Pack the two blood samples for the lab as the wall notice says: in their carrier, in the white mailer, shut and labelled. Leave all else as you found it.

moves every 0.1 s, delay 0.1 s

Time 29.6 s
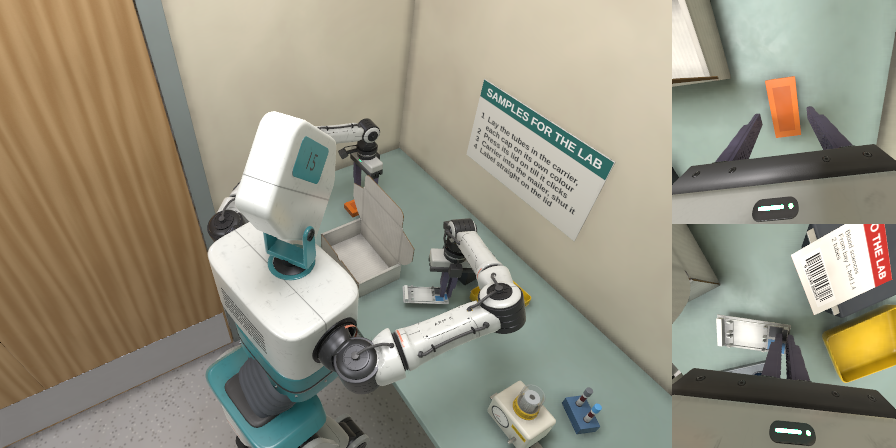C546 R578793460500600499600500495008e581705388 L523785564500600500450500587084e458706528

R499514500
R500511500500500500514
R500506500
hold
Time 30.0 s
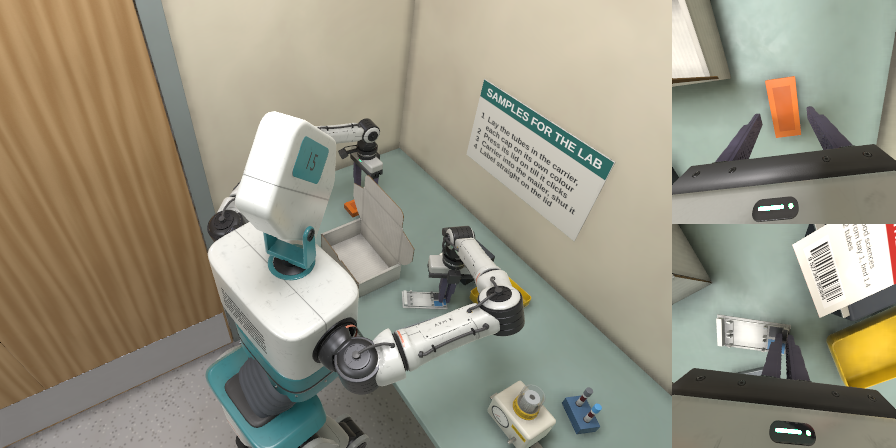C546 R578798460500600500600500495008e582707389 L523785564500600500450500587084e458706528

hold
hold
hold
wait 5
L500508500
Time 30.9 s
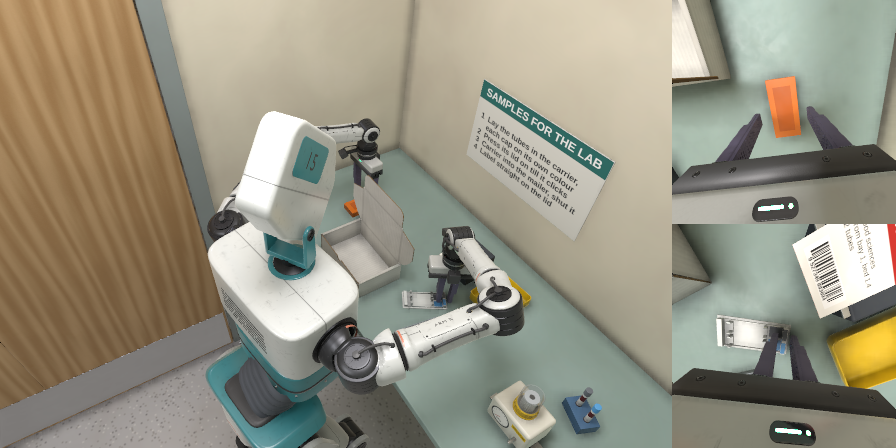C546 R578798460500600500600500495022e582707389 L523785564500600500450500587084e458706528

L500516501
L500521501
L500521500
L500520500
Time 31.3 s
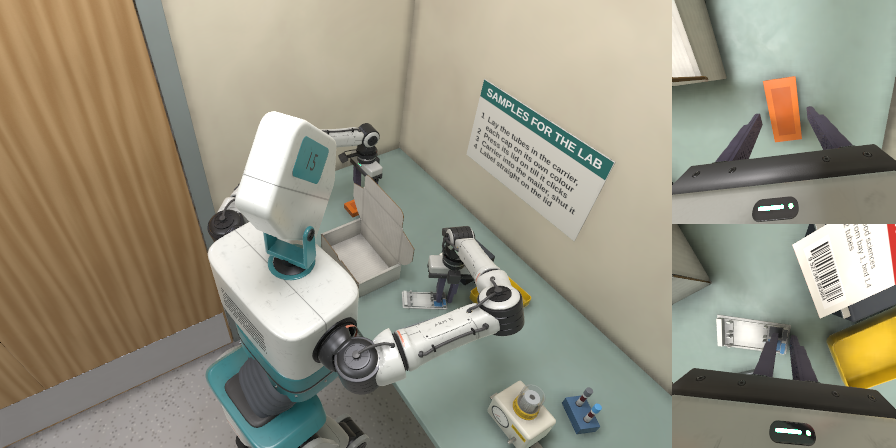C546 R578798460500600500600500495022e582707389 L523792564500600500450500587084e459710529

L500516500
L500509500
L500503500
hold
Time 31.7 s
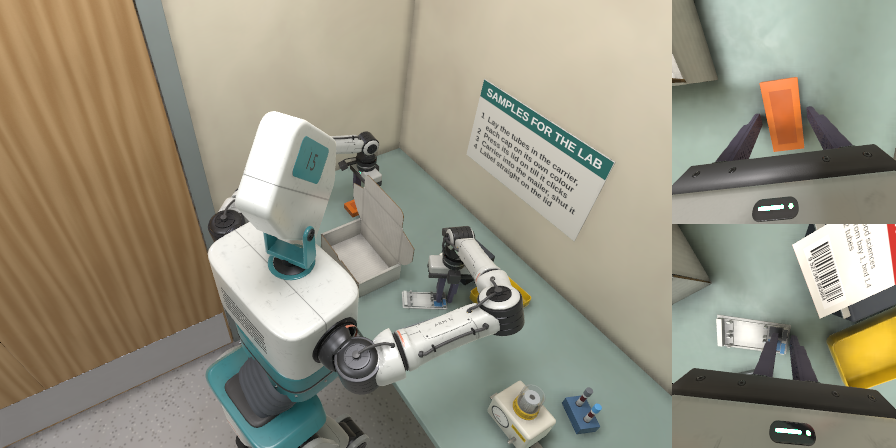C546 R578797460500600500600500495022e582707389 L523798564500600500450500587084e459713529

L500500500500501500464
hold
L499500500500500500500
hold
L500500500
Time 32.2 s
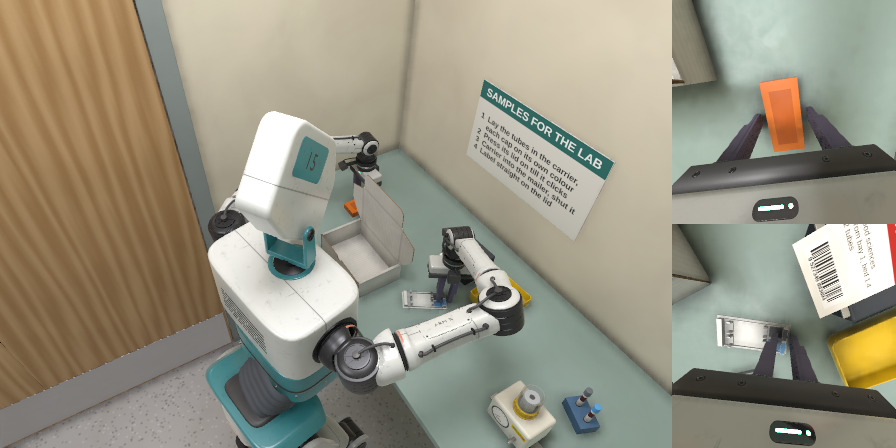C546 R578798460500600500600500495022e582707389 L523798564500600500450500587061e459713529

hold
hold
hold
R500490500 L500494500
R500480498501501500500 L500488500
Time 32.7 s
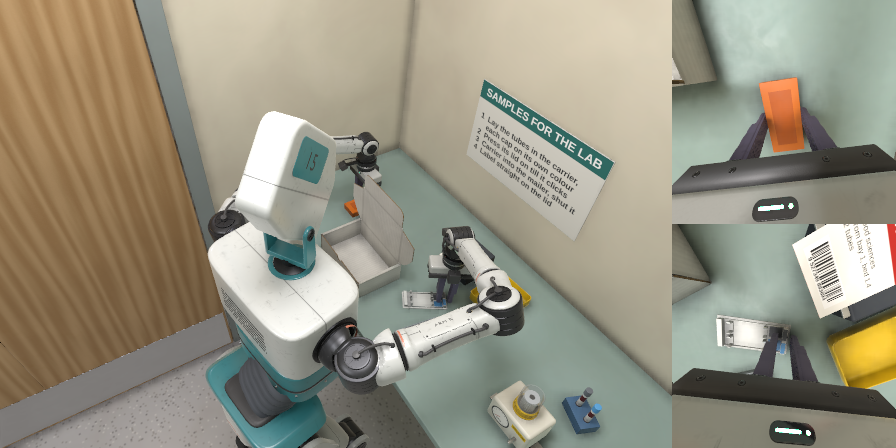C546 R578797460500600500600500495022e582706388 L523798564500600500450500587059e459712529

R505474492503505500500 L500484501
R512473483506509501500 L500486501
R521473472511515502500 L500491500
R526475463514521504500
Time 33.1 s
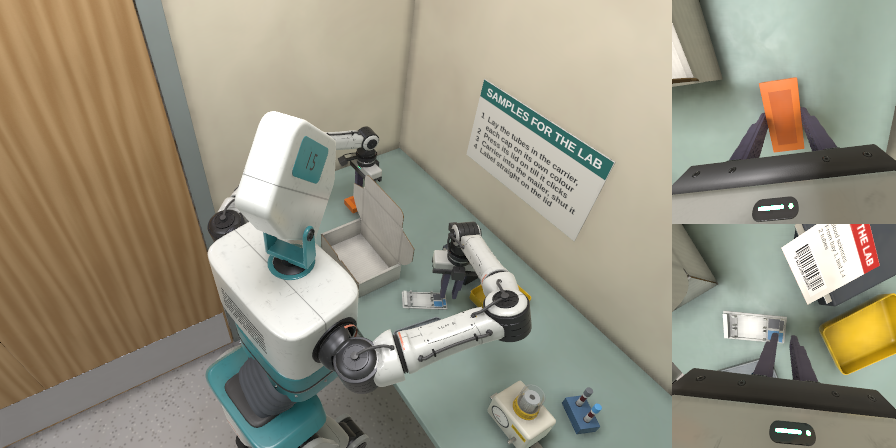C546 R581786455499600507599502485022e584701373 L523792565500600500450500587059e458710529

R529476458515524507500e499502422
R530477457514524509503 Le502497499
R530478456513524510500
R529480455511524512500
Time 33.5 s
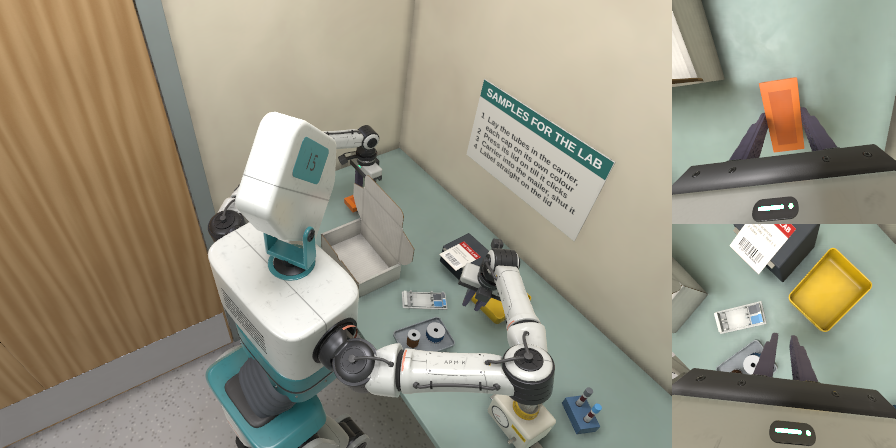C546 R594775437496595530587518454023e581705339 L523792564500600500450500587059e458709528

R529481455510523513500
R528483456510523514500
R527485457509523515500
R528486457508523516500
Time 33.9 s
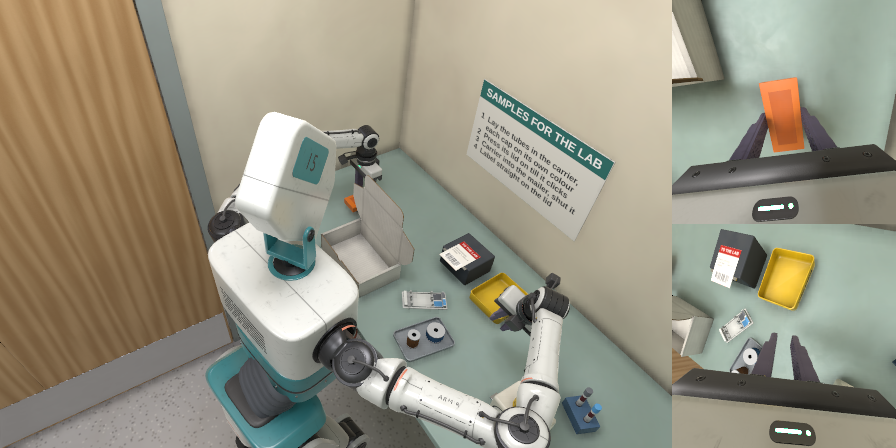C546 R605768420492589546564540434025e574711323 L523791564500600500450500587059e458709528

R527488458507523517503
R526489459506522518500
R524491460506522518500
R524493462505522518504
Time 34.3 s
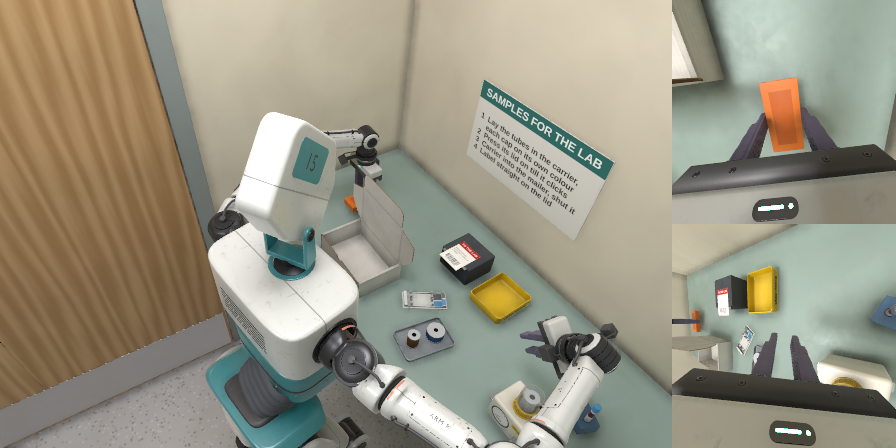C546 R617762399488579561521562424025e565717312 L523791564500600500450500587059e458709529

R523495463505521519500
R523497464505521519500
R522499466504521519500
R520500468503521519500
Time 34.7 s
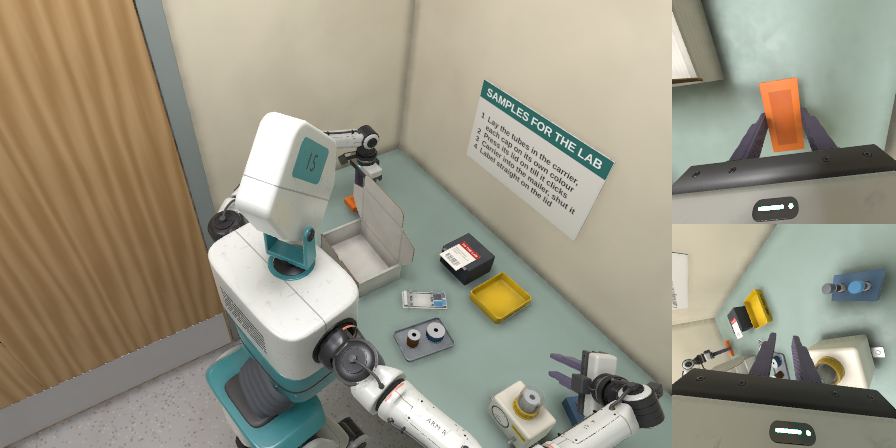C546 R626760384488571570483568428029e564718310 L523792564500600500450500587059e458709529

R519502471503521520500
R519504472504522520503
R517507474504521519500
R516509476503521519500
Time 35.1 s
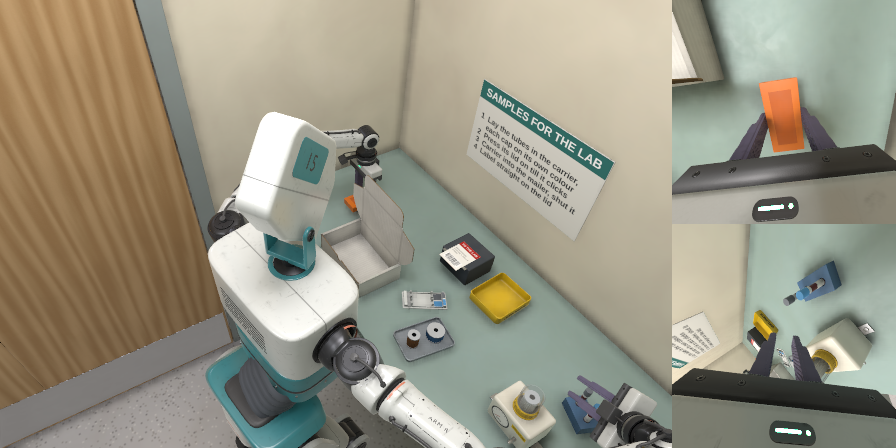C546 R635760371492563577443560445029e565718312 L523791564500600500450500587059e458709529

R515510480503521519500
R513512482504522519500
R511515484504522519500
R510518487505522518500
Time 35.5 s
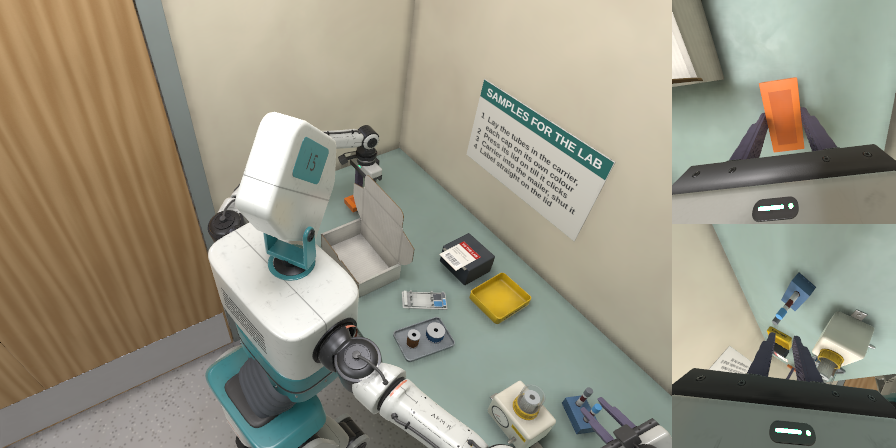C546 R641766361502556583411538476032e566720312 L523792564500600500450500587059e458709528

R509520491505522518500
R507522493505522517500
R504522497505521515500
R502521499505518513500
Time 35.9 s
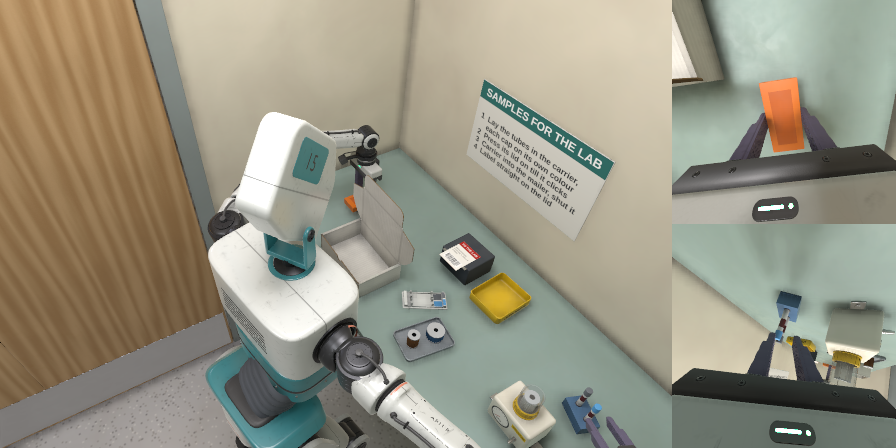C546 R645775357515552584401514509032e561721308 L523791564500600500450500587059e458709528

R501516501504513509500
R501511501502509506500
hold
R500501500500501501500
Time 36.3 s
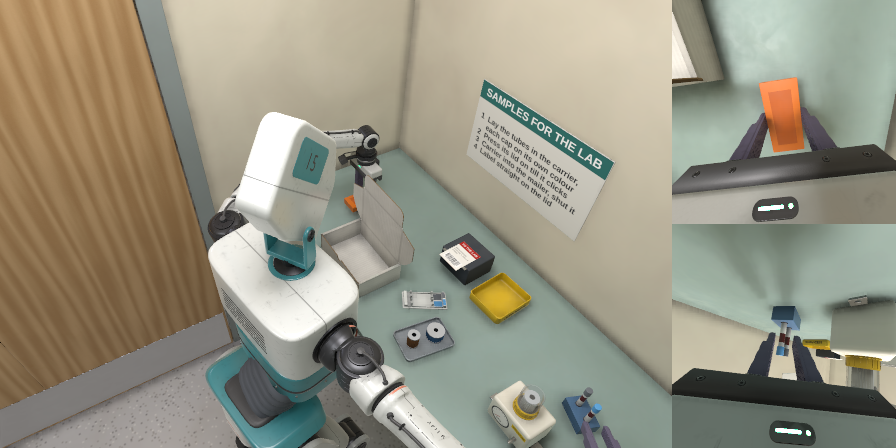C546 R645781357524550583404500528032e559721305 L523791564500600500450500587059e458709528

hold
hold
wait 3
R502503506
R504506513
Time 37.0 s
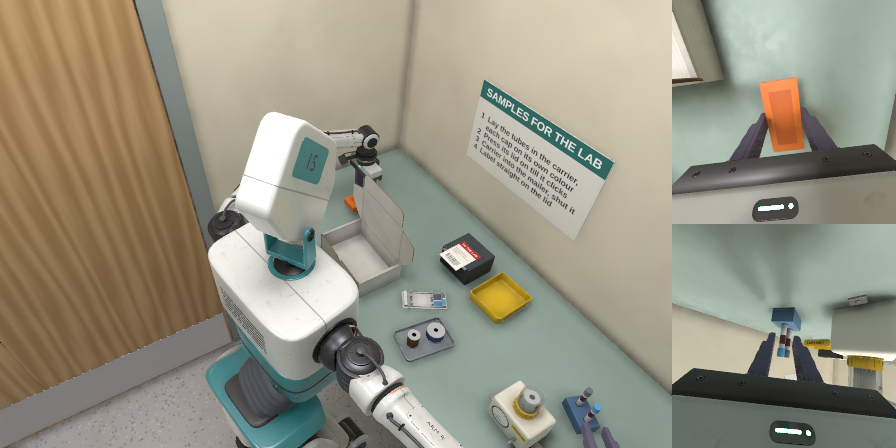C546 R645781357524550583404500528032e559721305 L523791564500600500450500587059e458709528

R505509516
R504510516
R504509515
R504507512
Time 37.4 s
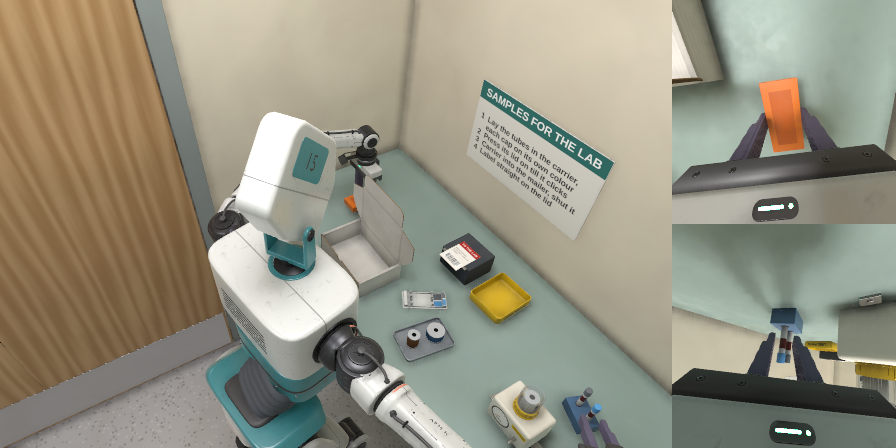C546 R647784364524550583404500528032e562722308 L523791564500600500450500587059e458709528

R503504507
hold
R500500500500499500500
R499500500500499500477
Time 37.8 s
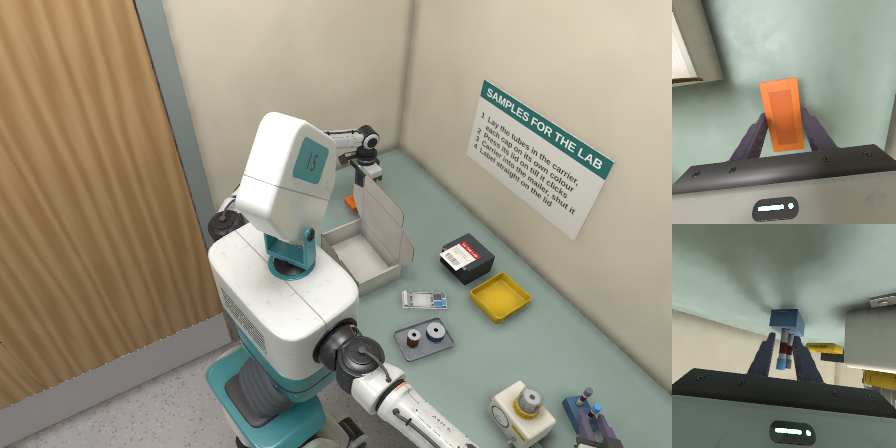C546 R648786367524550583404500527032e564722310 L523791564500600500450500587059e458709528

hold
hold
hold
hold
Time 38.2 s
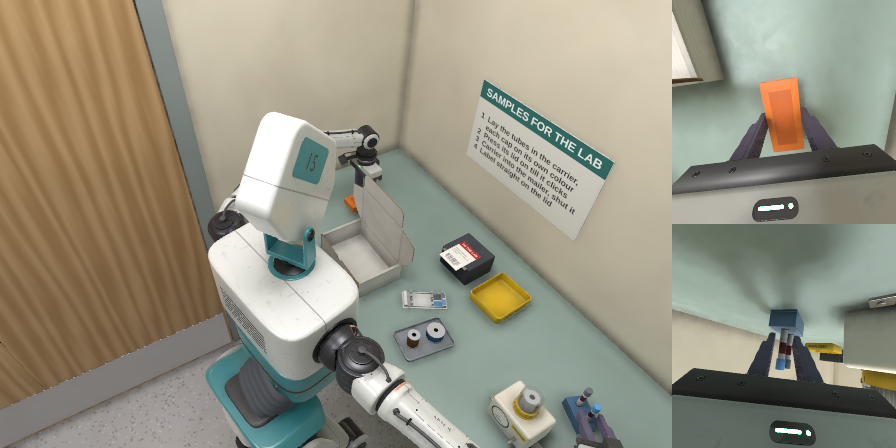C546 R648786367523550584404500527031e564722310 L523791564500600500450500587059e458709528

hold
hold
hold
R501490500
R501479500
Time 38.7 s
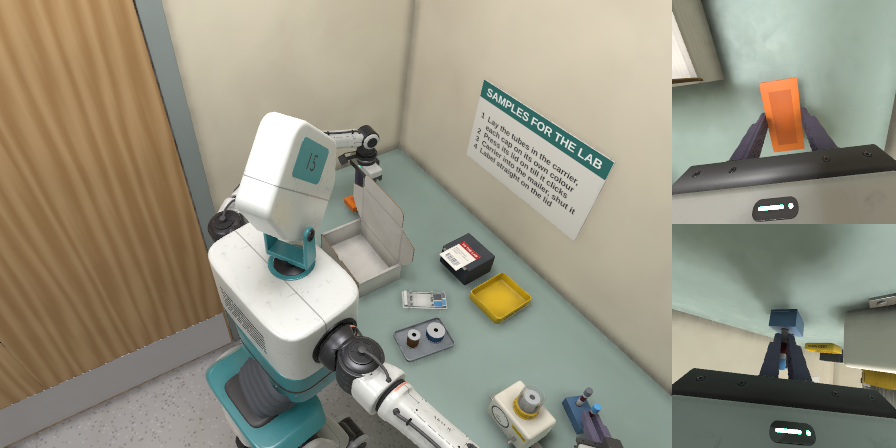C546 R648785367523550584404500527012e563722310 L523792564500600500450500587059e458709528

R501472499499499498500
R502470499498496496500
R504471499496489491500
R506473499494483486500
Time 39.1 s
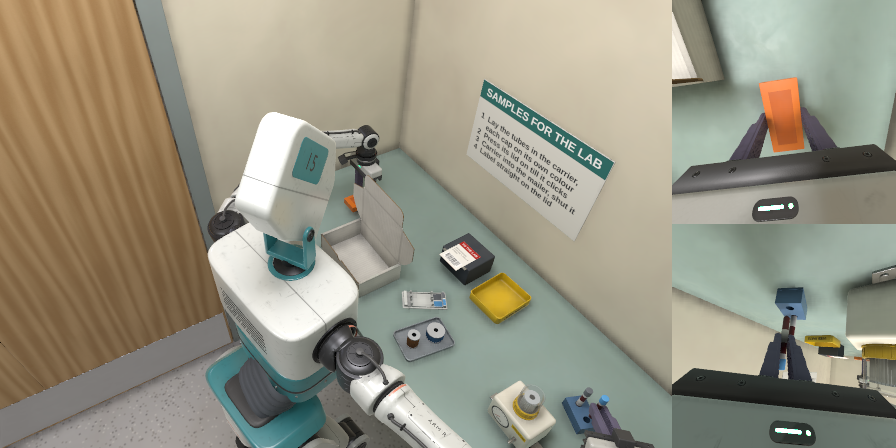C546 R649774367522551583403505522012e561721308 L523791564500600500450500587059e458709528

R506474501493480483500
R504475503493478482500
R501476506494477481500
R499478509495477481500
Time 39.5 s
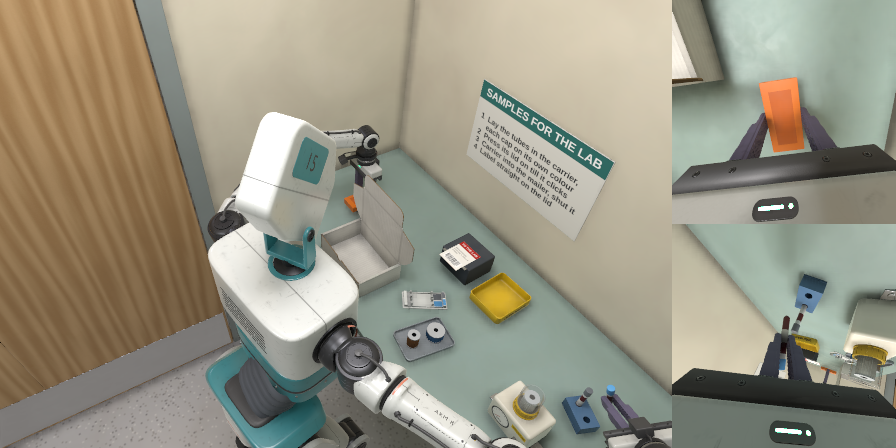C546 R651761368508556582407534485012e571719318 L523791564500600500450500587059e458709528

R496480512495477481500
R493481514496477481500
R491483515497476481500
R489485517498476481500
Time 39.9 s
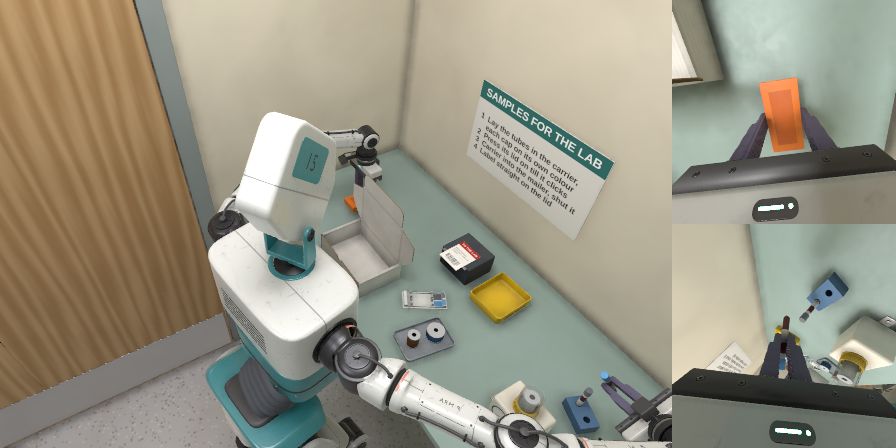C546 R648753373496561579431556453012e576715327 L523791564500600500450500587059e458709528

R487487519499476482500
R485489520499476482500
R485490522500476482500e500490504
R483491523500475483500e500491504
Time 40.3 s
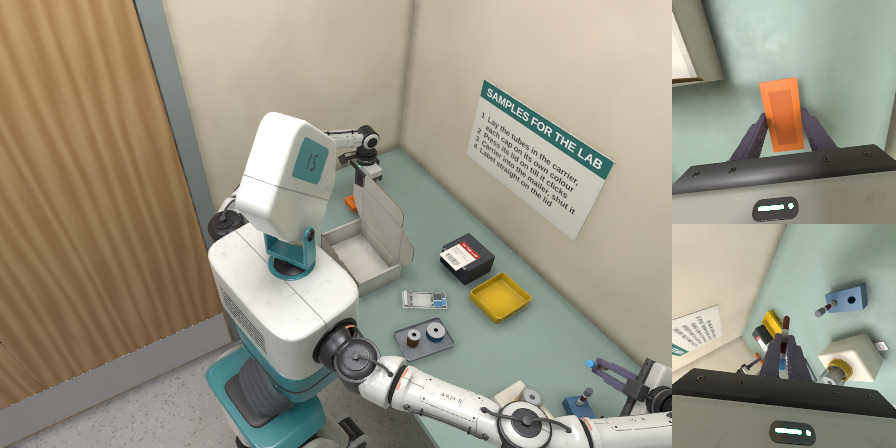C546 R643748381486565575465568435012e578713329 L523791564500600500450500587059e458709528

R481493524501475483500e502495504
R480496524502475483500
R480497524502475483500
R479497525503475484500
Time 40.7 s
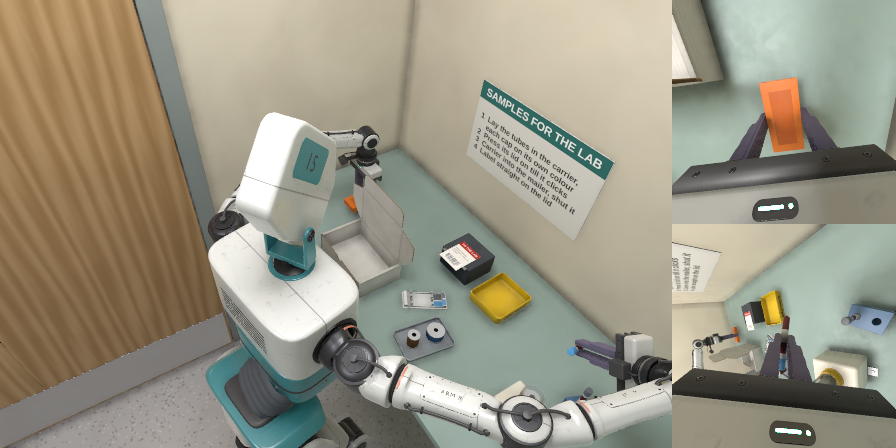C546 R634746393475569568515572432012e578710331 L523791564500600500450500587059e458709528

R478499526503475484500
R477501527504474485500
R476502527504474485500
R476504527504474485500
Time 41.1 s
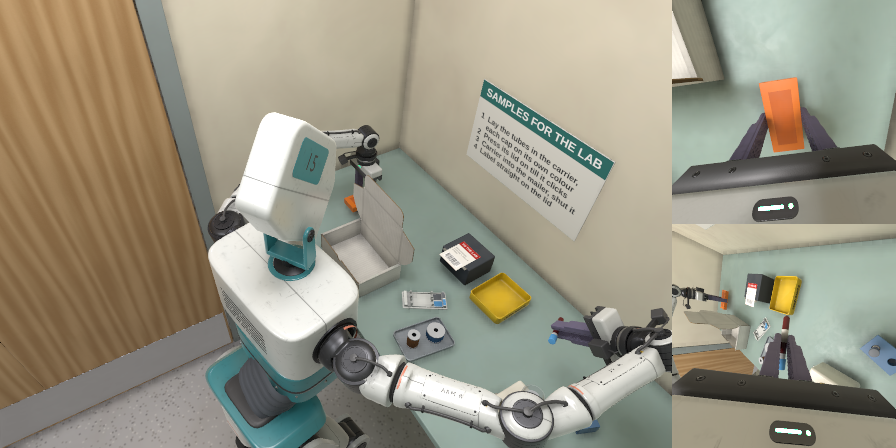C546 R624746404467573560555566450012e579710333 L523791564500600500450500587059e458709528

R475506527505474486500
R475507527505474487500
R475509527505474487500e505498512
R475510527506473488500e505497514
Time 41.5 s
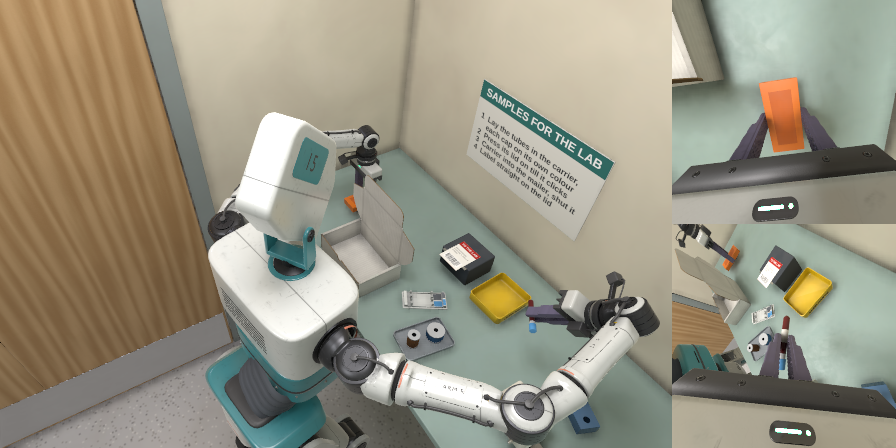C546 R613749416461577551582554482012e581710337 L523791564500600500450500587059e458709528

R474511527506473488500
R474513527506473489500
R474514526506472489500
R474516526507472490500
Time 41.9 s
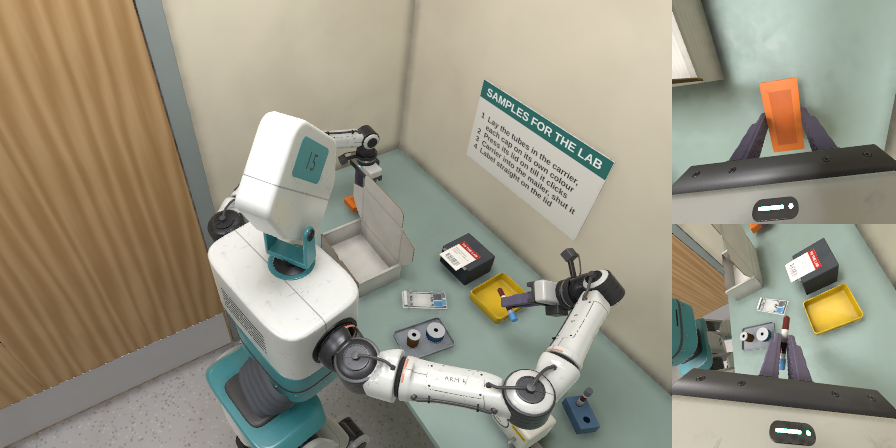C546 R602755428456580540590538523012e583710345 L523792564500600500450500587059e458709528

R474518526507472491500
R475519525506472491500
R474520525507472492500
R474522524507472493500e503504527
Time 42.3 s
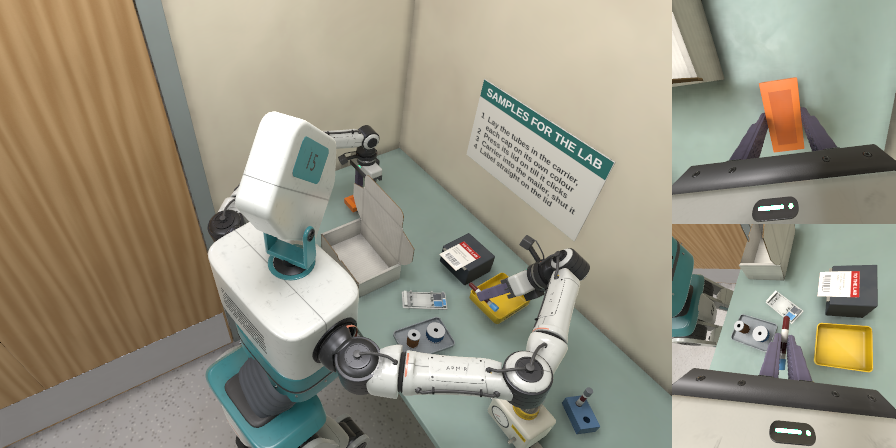C546 R591763439452583528575523562012e586712356 L523791564500600500450500587059e458709528

R475524523507472494500e502504529
R475526523507471494500
R475528522507471495500
R476528521507472496500
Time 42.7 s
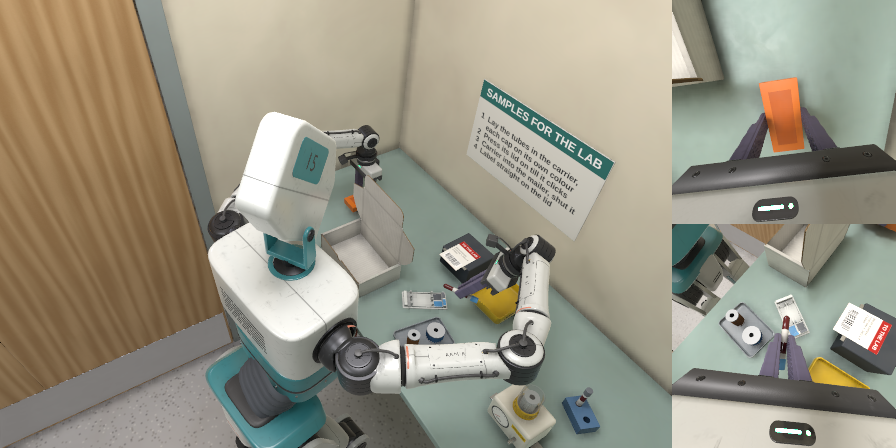C546 R580774449450585515543510590012e586715369 L523791564500600500450500587059e458709528

R478527518506474497500
R481525515505477497500
R486519511504483498500
R491512508503489499500
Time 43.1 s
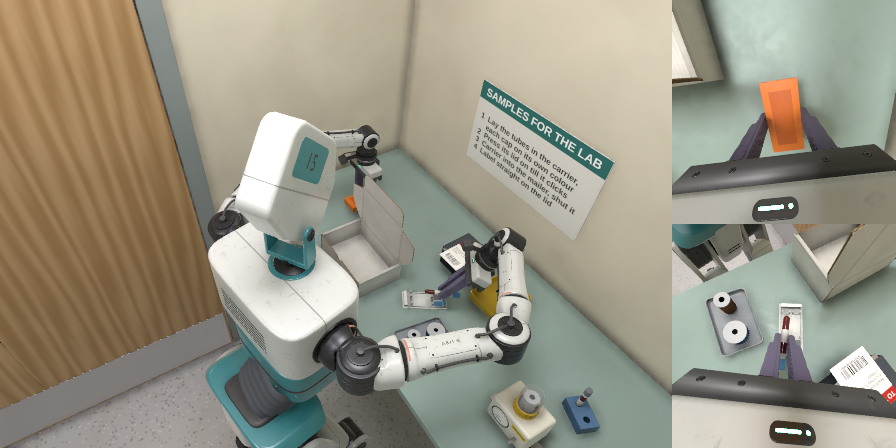C546 R572784456450586505512502599012e585720380 L523791564500600500450500587059e458709528

R496505504502494499500
R499501501
hold
hold
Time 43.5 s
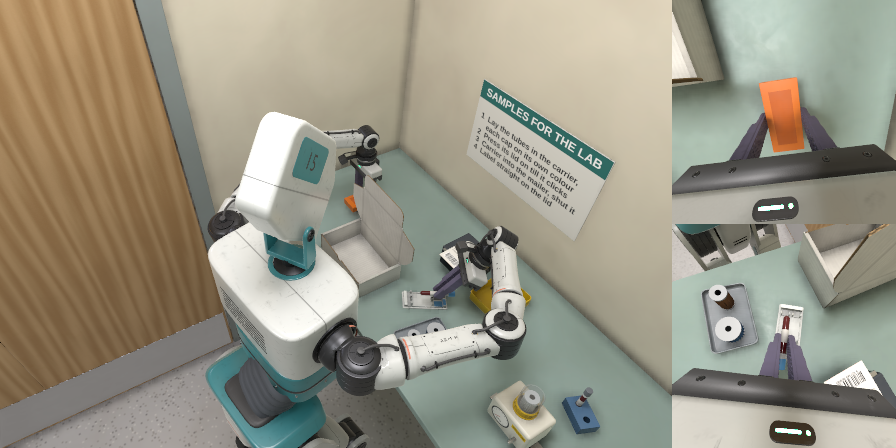C546 R570786457450587503505500600012e584721383 L523791564500600500450500587059e458709528

hold
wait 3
R494504500
R488508500499500500500
R484512499
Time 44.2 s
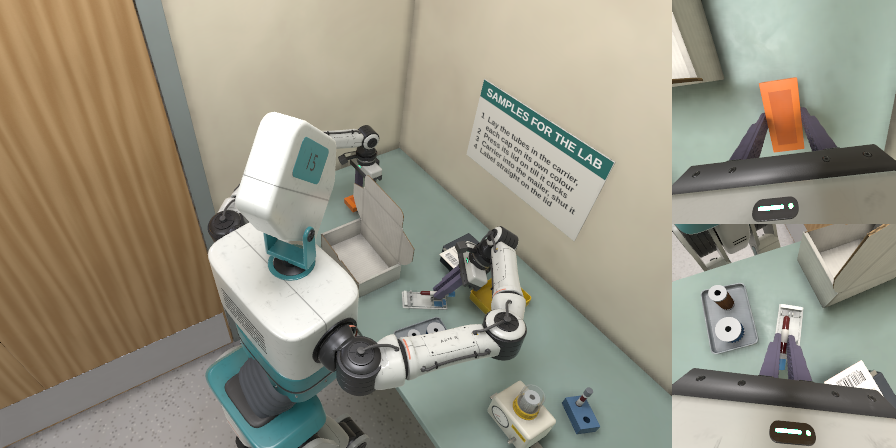C546 R569787457450587503505500600012e584722383 L523791564500600500450500587059e458709528

R483513500
R488512499
R493511500
R497511500500500501500
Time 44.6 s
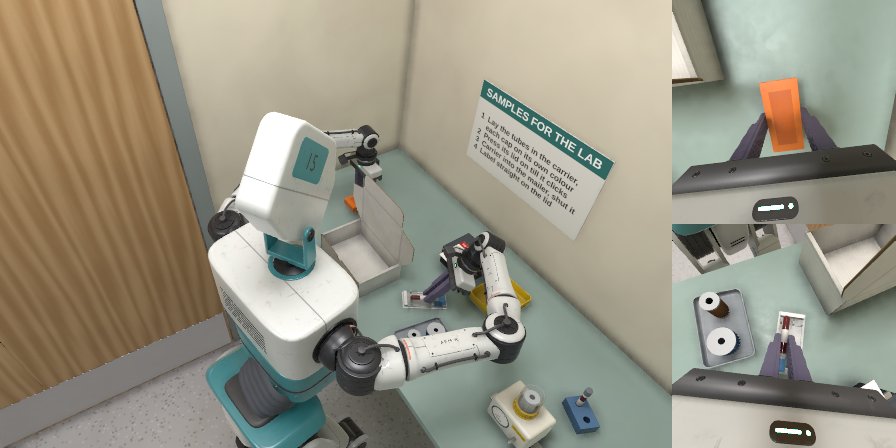C546 R563792457450587502505501600012e584724382 L523791564500600500450500587059e458709528

R499510500500500501506
R500506500
R500502500
hold
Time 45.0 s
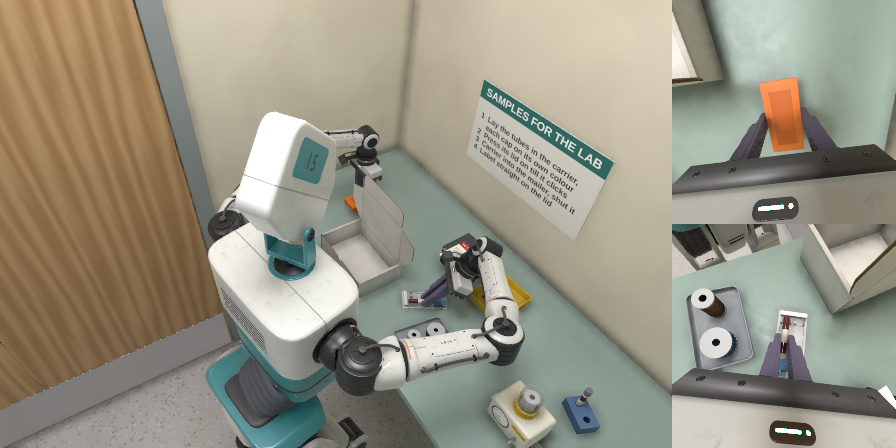C546 R563796457450586502505501600018e584726383 L523791564500600500450500587059e458709528

hold
hold
R500491500
R501482499500500499500e501488497
R505473496498501496500e502479497
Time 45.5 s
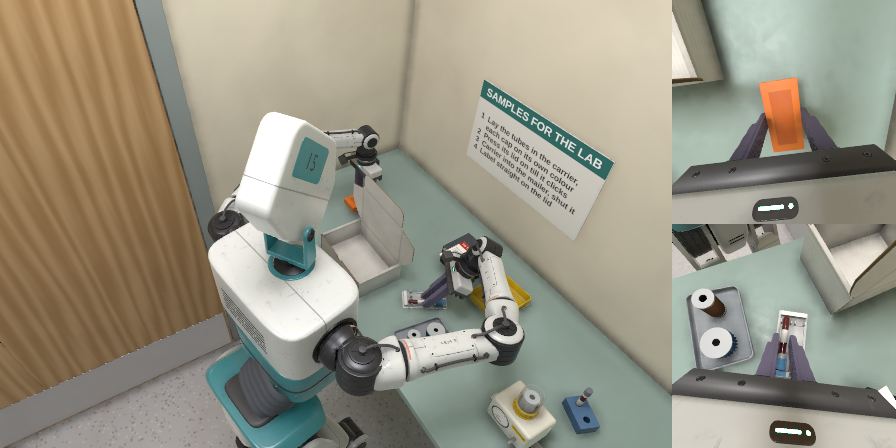C546 R563795457450586502505501600018e584725382 L523792564500600500450500587059e458709528

R512469492496503493500
R523469483493505487500
R534469476491507481504
R540477470490509478500
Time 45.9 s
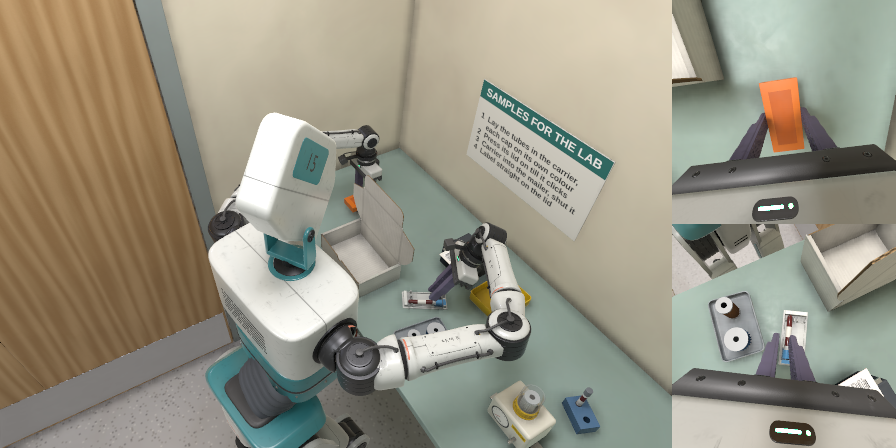C546 R568782453460592499510506599018e585715380 L523792564500600500450500587059e458709528

R545486468490511477506
R549495467491512476500
R551500466492513476508e499485482
R552505463493513476500e499488482
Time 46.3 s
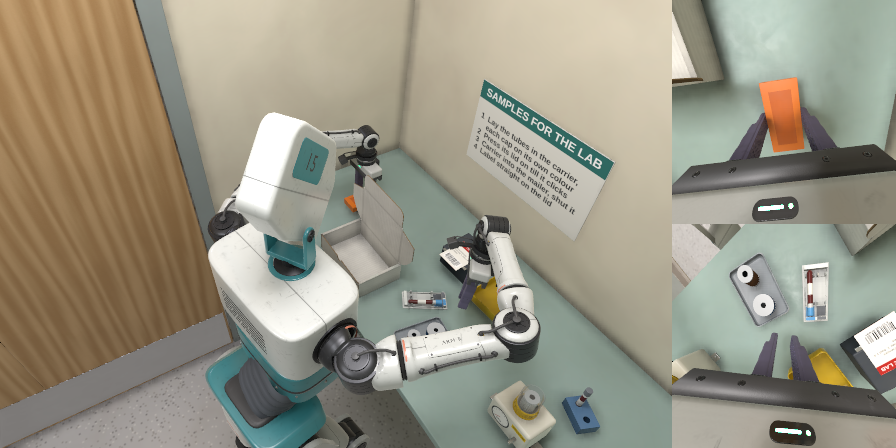C546 R590775438496599488532513594027e584704370 L523791564500600500450500587059e458709528

R552509461493512476503
R551512460492512477500
R550512459492511477500
R548512456491510477500
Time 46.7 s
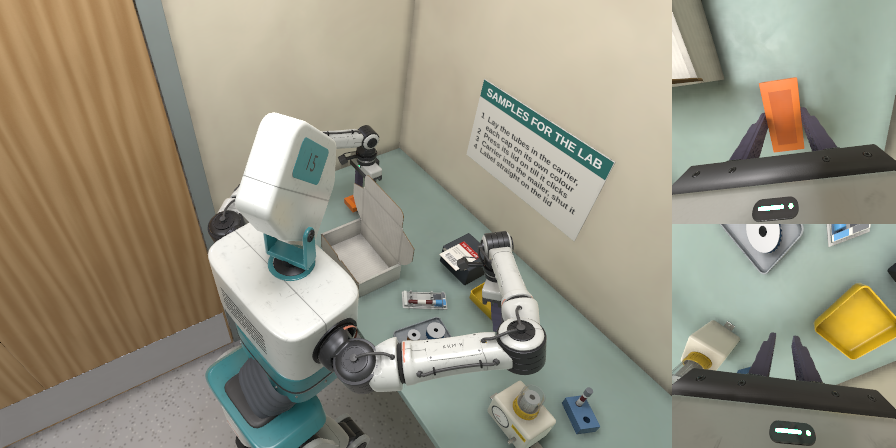C546 R612779420527593474553508585030e585703363 L523791564500600500450500587059e458709528

R546511454489510477500
R543507452487509477500
R538503451486508478500
R530498455486507481500e501504503
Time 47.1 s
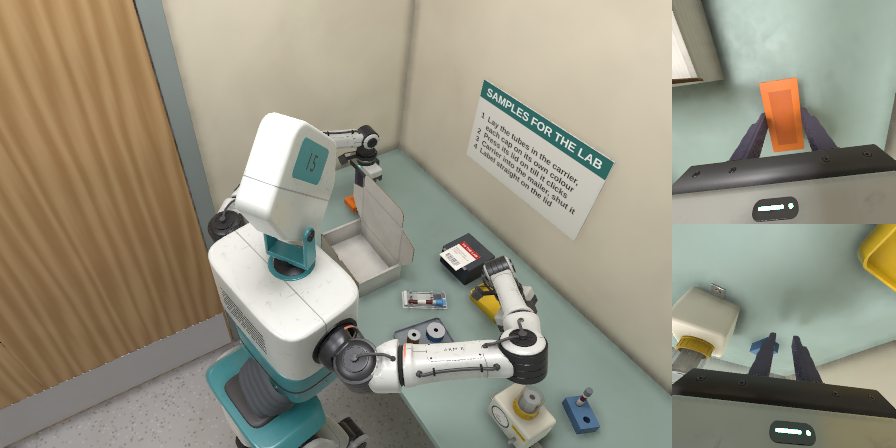C546 R632783400551573455566501576030e585707361 L523792564500600500450500587059e458709528

R522494461487506484500
R514493473489504488500
R508495482493502493500
R504497491496501497500
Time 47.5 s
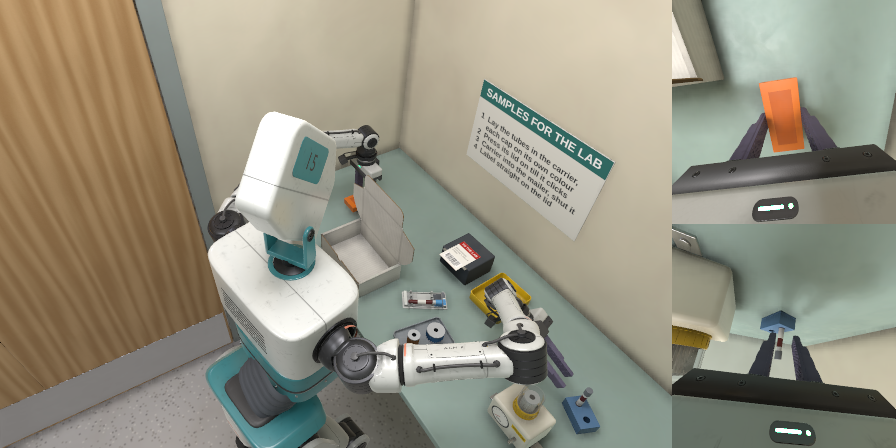C546 R640781386559554440571500570030e585707363 L523791564500600500450500587059e458709528

hold
hold
hold
hold
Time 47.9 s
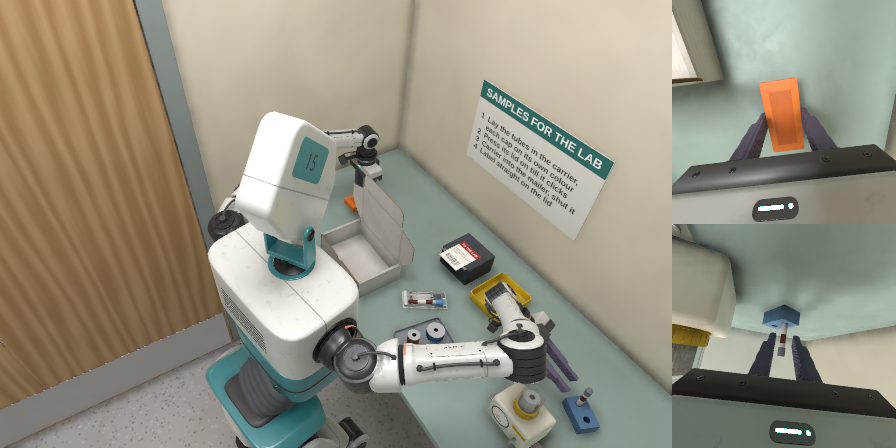C546 R641781383560550438572500570030e585708363 L523791564500600500450500587059e458709528

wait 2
R504504495
R509508491
R511510488501500500500e501509491
R511510488e501512489
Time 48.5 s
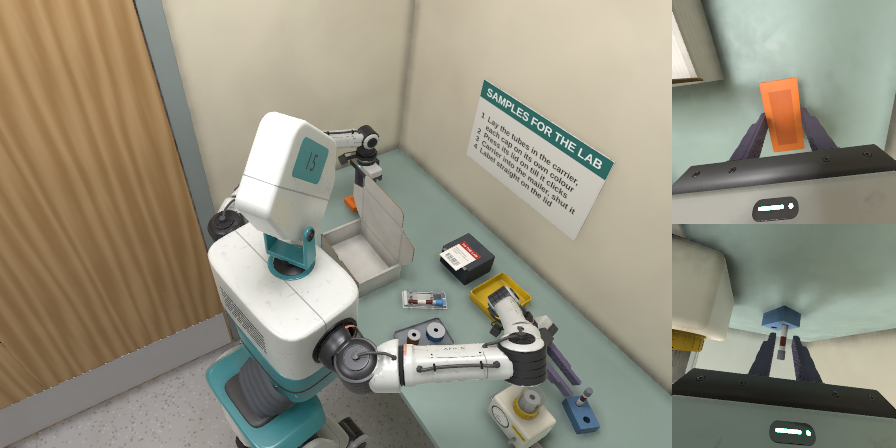C546 R643783381560550438572500570030e586709362 L523791564500600500450500587059e458709528

R511509489e501511492
R509507491
R505504495
hold
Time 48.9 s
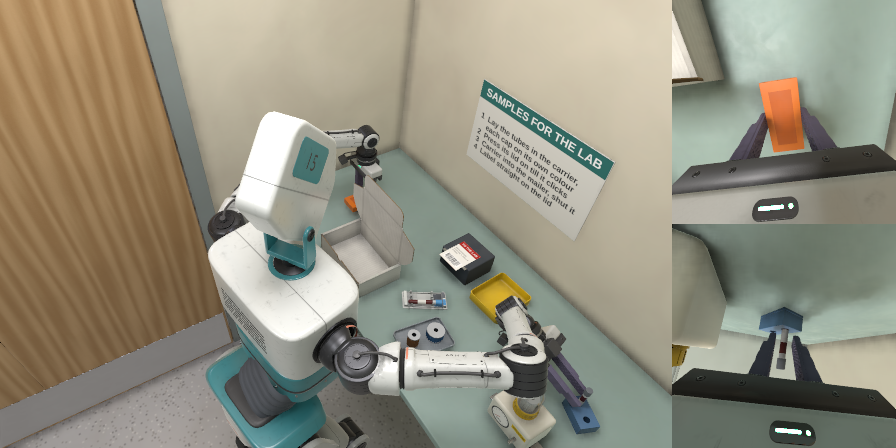C546 R647786376560550438572500570030e586713358 L523791564500600500450500587059e458709528

hold
R500499500500500500479
hold
R500500500
hold
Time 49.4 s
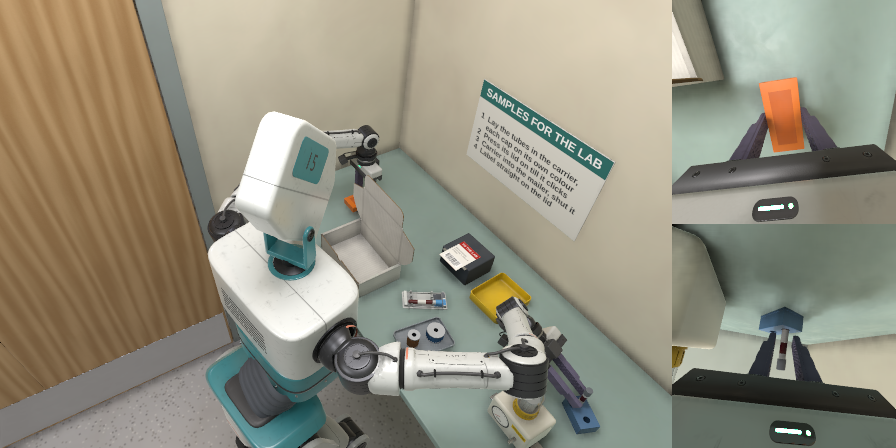C546 R647786376560550438572500570015e586713358 L523791564500600500450500587059e458709529

hold
hold
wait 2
R500490500
R500480501
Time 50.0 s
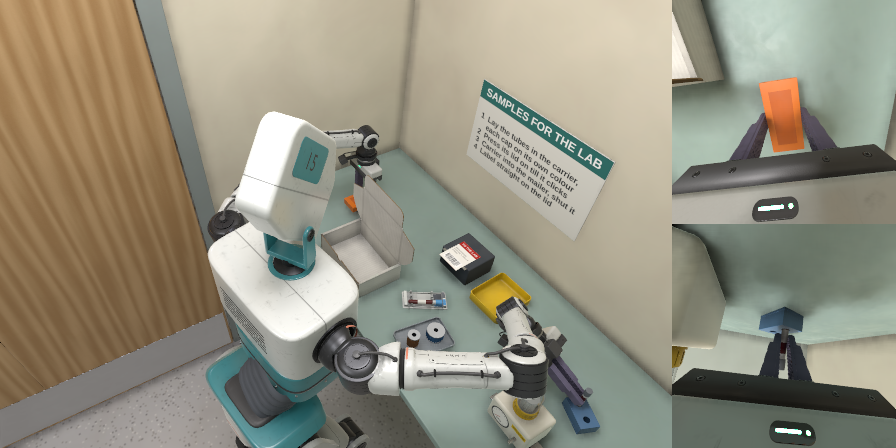C546 R647785376560550438572500570012e586712357 L523792564500600500450500587059e458709528

R498473504500500501500
R495471510501498504500
R487474526502495512500
R478479541504492519500
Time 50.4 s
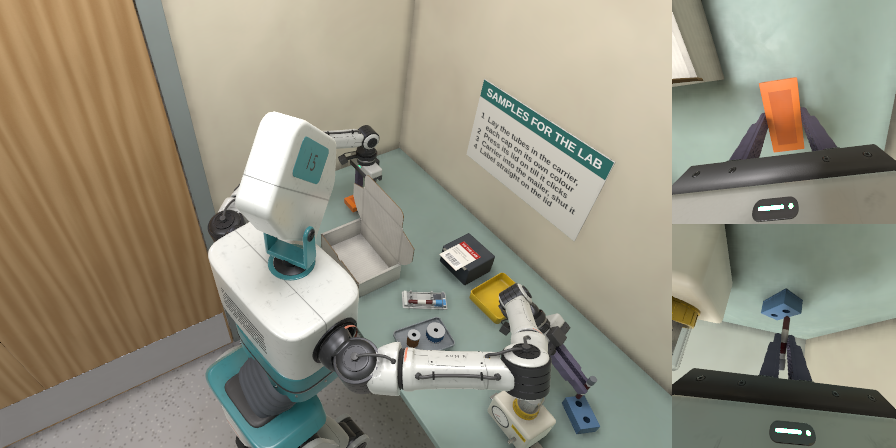C546 R645773382558557441569504572012e585706356 L523791564500600500450500587059e458709528

R470485552505491523500
R464490555506491524500
R460495555507491525500
R456500553507491525500
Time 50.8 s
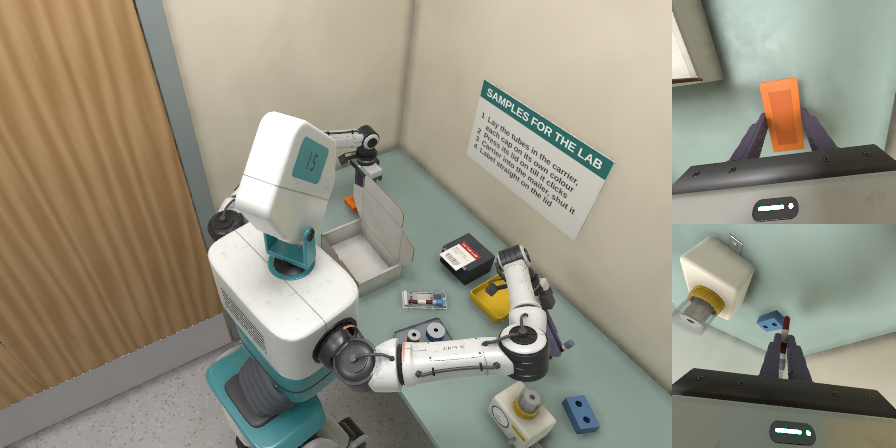C546 R630768405541579455553519582012e584701364 L523792564500600500450500587059e458709528

R454506552508491524500
R452509551509492524500e498501523
R451512549510493524500
R450514549510493524500
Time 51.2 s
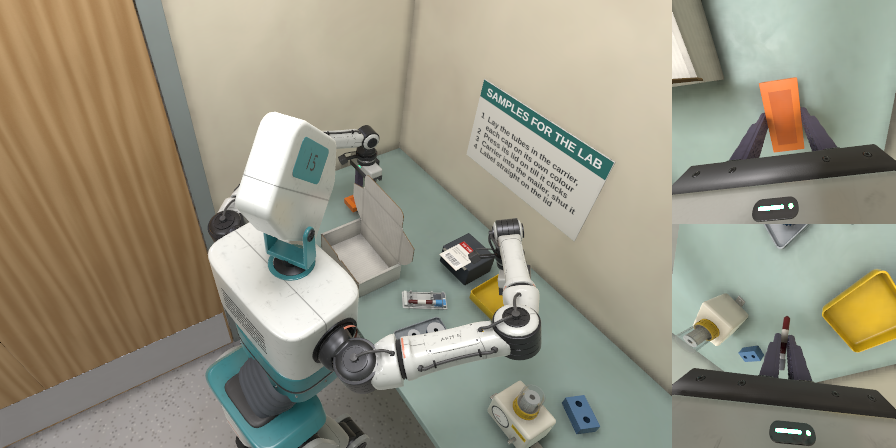C546 R609772428514594470534524591012e584702375 L523791564500600500450500587059e458709528

R449517548511493524500
R449519547512493525500
R451519545513493525500
R453519543514494525500
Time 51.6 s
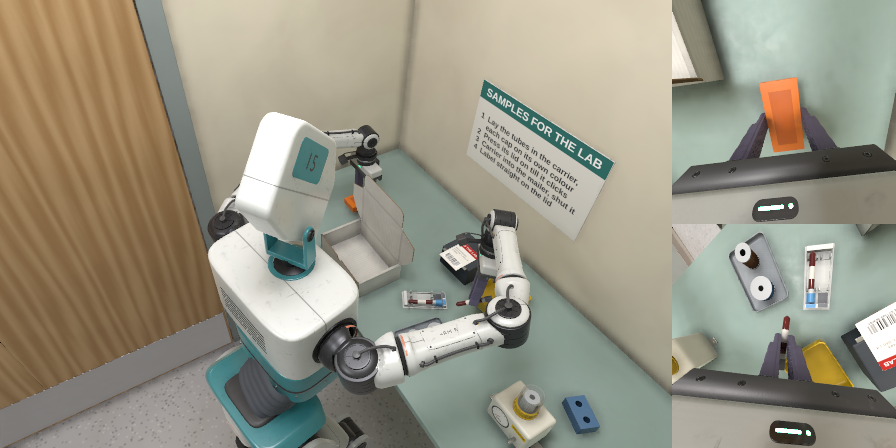C546 R587779448481597486516517597012e583711384 L523791564500600500450500587059e458709528

R459517536513495523500
R467514529512495519500
R477510521510496514500
R486507513507498509500
